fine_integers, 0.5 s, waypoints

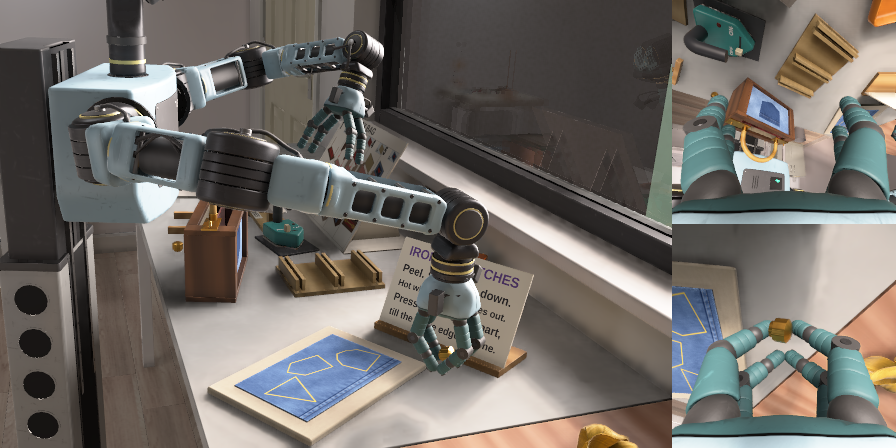R 571 -353 69, 0 1 -100, 82 -58 -1, 15, tips 19 -17 131, 19 14 131, -19 8 128, -19 -7 128. L 412 230 242, -29 -31 -91, 73 -68 0, 112, tips 19 66 131, 19 -66 131, -19 -66 131, -19 66 131. Base. Camera 372 -1343 603, 3 95 -32, 100 -2 3
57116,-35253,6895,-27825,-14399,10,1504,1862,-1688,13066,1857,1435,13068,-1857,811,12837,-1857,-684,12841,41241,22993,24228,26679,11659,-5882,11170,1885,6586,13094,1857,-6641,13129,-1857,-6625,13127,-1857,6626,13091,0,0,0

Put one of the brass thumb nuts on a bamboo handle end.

54943,-36371,5639,-30730,-3976,115,87,1862,-1588,13066,1857,1148,12930,-1857,1111,12937,-1857,-984,12941,41220,22991,24236,26679,11660,-5884,11170,1885,6590,13090,1857,-6642,13118,-1857,-6617,13134,-1857,6698,13146,-22,7,0
